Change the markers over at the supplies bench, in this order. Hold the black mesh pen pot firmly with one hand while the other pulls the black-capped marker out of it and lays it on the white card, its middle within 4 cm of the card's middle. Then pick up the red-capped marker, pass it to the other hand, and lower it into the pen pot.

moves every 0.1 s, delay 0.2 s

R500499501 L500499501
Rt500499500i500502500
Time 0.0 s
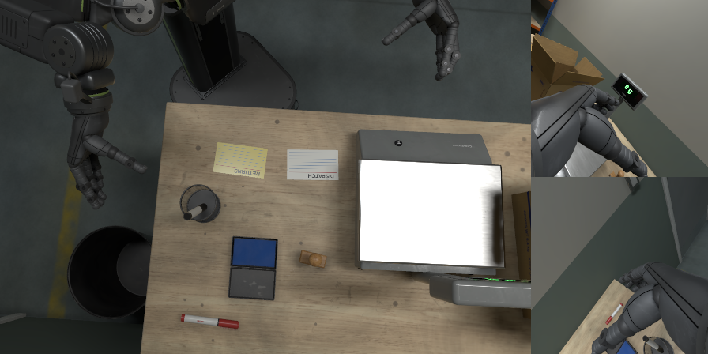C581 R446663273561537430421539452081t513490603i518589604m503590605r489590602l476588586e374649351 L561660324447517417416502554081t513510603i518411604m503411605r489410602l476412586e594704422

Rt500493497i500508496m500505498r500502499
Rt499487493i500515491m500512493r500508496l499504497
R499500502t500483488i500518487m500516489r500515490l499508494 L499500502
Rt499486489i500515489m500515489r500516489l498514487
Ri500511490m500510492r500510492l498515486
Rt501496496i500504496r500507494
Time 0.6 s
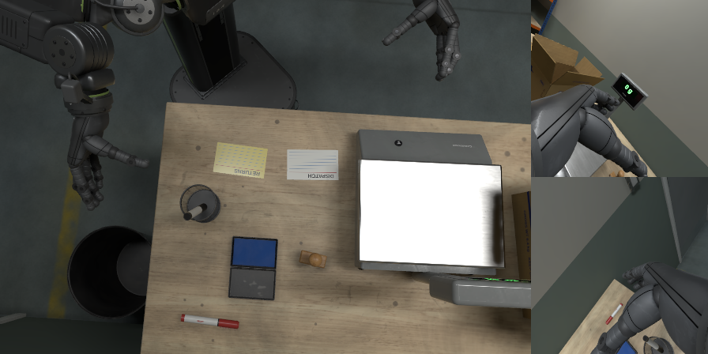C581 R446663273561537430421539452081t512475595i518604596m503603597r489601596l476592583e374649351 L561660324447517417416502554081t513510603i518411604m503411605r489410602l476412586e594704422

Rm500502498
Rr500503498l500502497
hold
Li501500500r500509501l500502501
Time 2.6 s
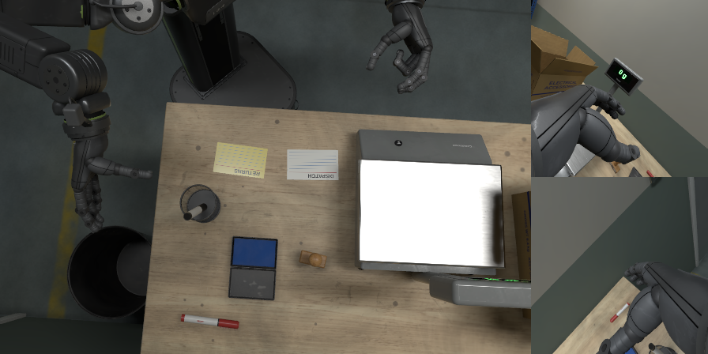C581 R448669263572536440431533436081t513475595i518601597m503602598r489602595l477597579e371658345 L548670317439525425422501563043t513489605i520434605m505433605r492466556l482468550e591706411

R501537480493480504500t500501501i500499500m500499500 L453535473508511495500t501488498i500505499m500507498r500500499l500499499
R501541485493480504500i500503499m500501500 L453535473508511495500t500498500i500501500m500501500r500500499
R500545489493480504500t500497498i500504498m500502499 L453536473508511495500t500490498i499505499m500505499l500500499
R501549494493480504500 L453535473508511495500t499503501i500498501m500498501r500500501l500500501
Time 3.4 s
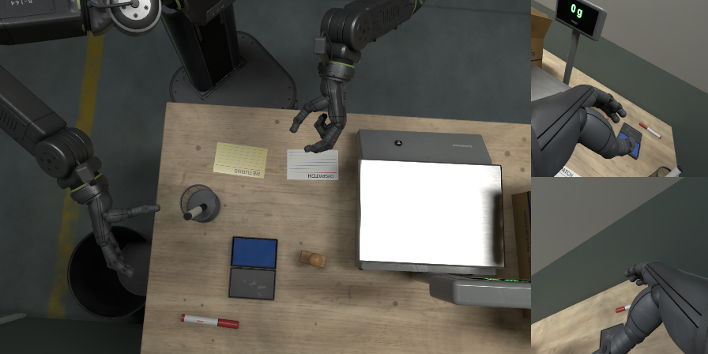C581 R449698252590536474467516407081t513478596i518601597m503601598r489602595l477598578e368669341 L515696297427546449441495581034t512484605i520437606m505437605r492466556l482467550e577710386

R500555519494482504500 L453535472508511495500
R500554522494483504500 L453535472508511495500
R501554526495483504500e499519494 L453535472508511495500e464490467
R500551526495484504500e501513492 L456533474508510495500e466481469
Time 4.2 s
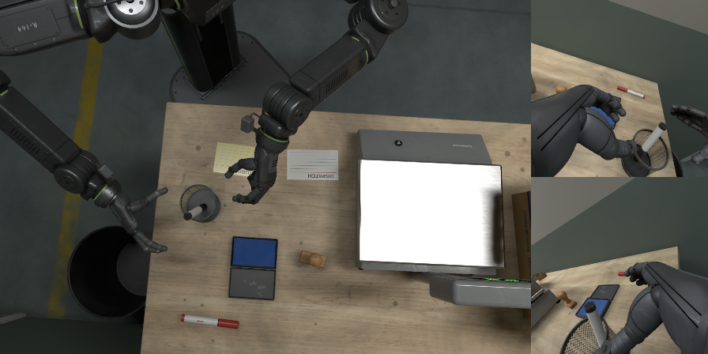C581 R449735266591542506506501400081t513478596i518601597m503601598r489602595l476598578e367682337 L483721279424561479462484591036t512485604i520436606m505437605r492466556l482467550e556703365

R501506506499497501500 L495503497501501499500e492489494
L499500500e496497498
Le498500499
hold
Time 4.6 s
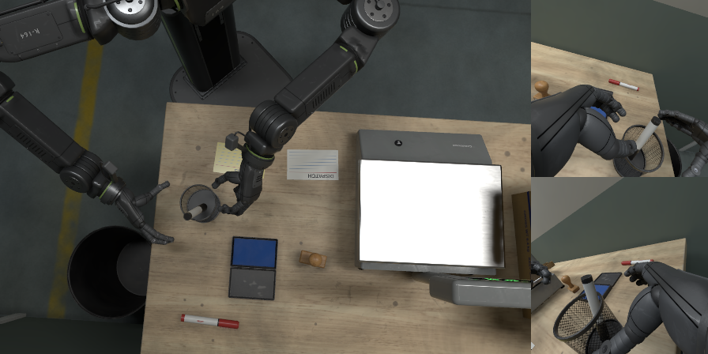C581 R449741269589543510512500401081t513478596i518601597m503601598r489602595l476598578e367683336 L479724276424563484466482592036t512485604i520436606m505437605r492466556l482467550e553698363

hold
hold
hold
R500499502
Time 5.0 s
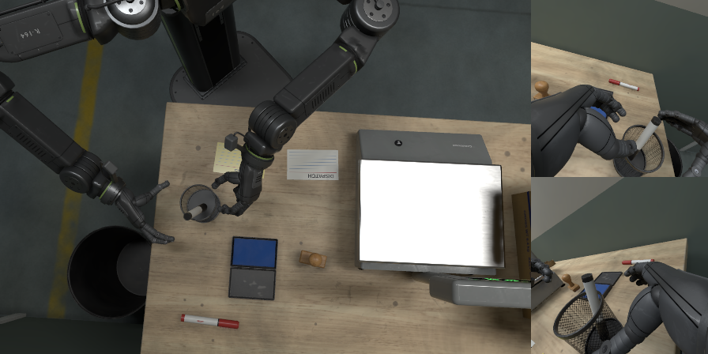C581 R449741269589544511512500401081t513478596i518601597m503601598r489602595l476598578e367683336 L479724275424563484465482592036t512485604i520436606m505437605r492466556l482467550e553698363

L501498503
R500498503
hold
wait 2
R501500501i500499500r500499500l500499501
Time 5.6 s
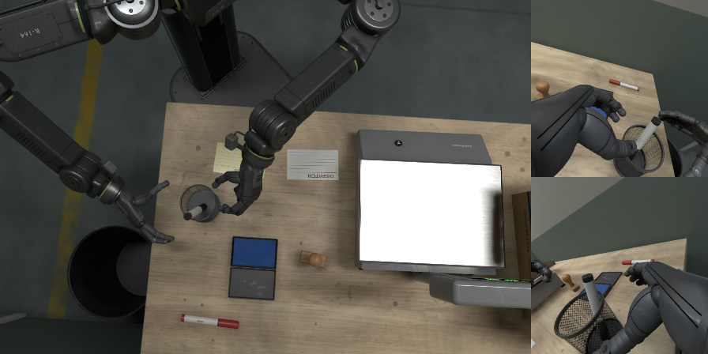C581 R449740269589544511512500401081t513478596i518601597m503601598r489602595l476598578e367683336 L479724276424563483465482592036t512485604i520436606m505437605r492466556l482467550e553698363

R504502502t500503503i500497502m500498502r500496503l500497502
R509505504t500509505i500494503m500497501
R516509506t500501501i500499501m500498501r500499501
R522513508t500505502i500498501m500498501r500499500
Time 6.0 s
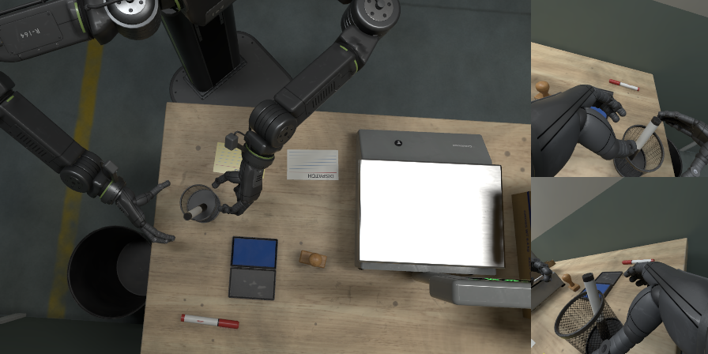C581 R451741270589544511512500401081t513481599i518598599m503600599r489599597l477595580e367684336 L479724276424563484465482592036t512485604i520436606m505437605r492466556l482467550e553698363

R526515508t501518505i500491503m500495502r500499500
R528516508t500500499i500501500m500501500
R525513507t500509502i500495502m500497501
R520510506t500489496i500504498m500501500l500500501
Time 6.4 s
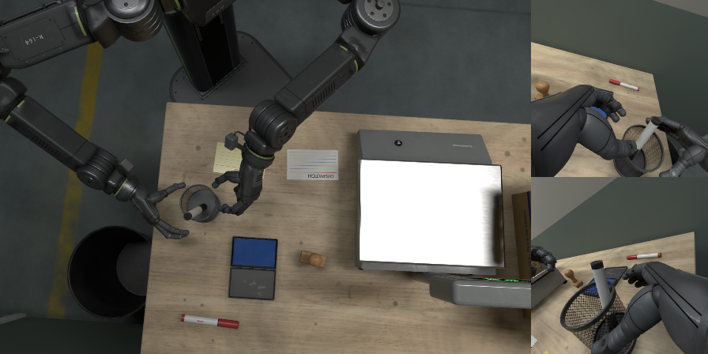C581 R460747272589544511512500401081t513490602i518595600m503597600r489598597l477595580e368695335 L479724276424563484465482592036t512485604i520436606m505437605r492466556l482467550e553698363

R513506504i500502499
R508503503t500491497
R504501502m500501500
hold
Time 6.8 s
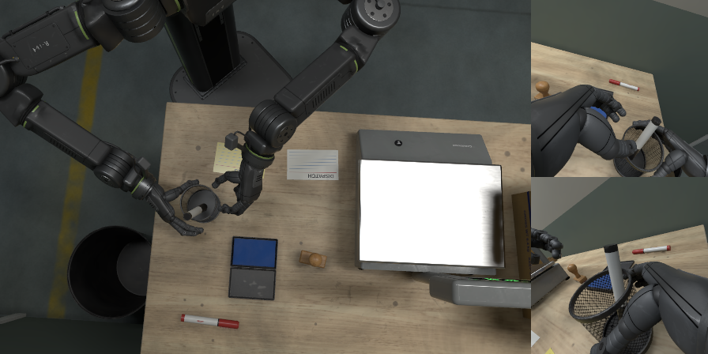C581 R464749273589544511512500401081t513482599i518596599m503597601r489598597l477595580e369703335 L479724276424563484465482592036t512485604i520436606m505437605r492466556l482467550e553698363

hold
hold
Rt500506504i500496503m500495504r500495503l500490507
Rt500512506i500491506m500489505r500490505l500486509 L500499502
Rt500512505i500489506m500487504r500489504l500487508
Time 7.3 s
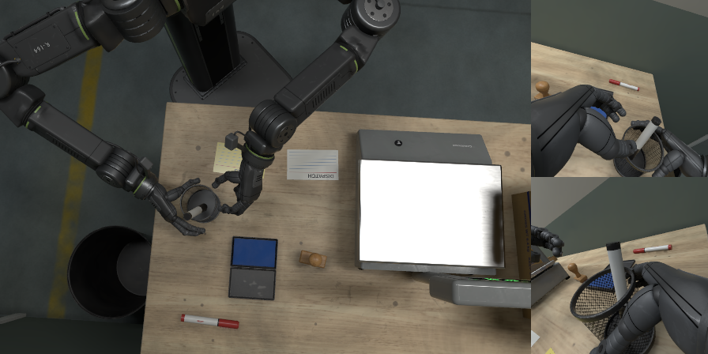C581 R465749273589544511512500401081t513482600i518596600m503597601r489597598l477593582e369703335 L479724276424563484465482592036t512485604i520436606m505437605r492466556l482467550e553698363

Rt500511502i500486503m500487501r500489502l500492504
Rt500498499i500493501m500489500r500489501
Rt500511503i500498501m500500501r500497500l500503499
Rt500523504i500497502m500500501
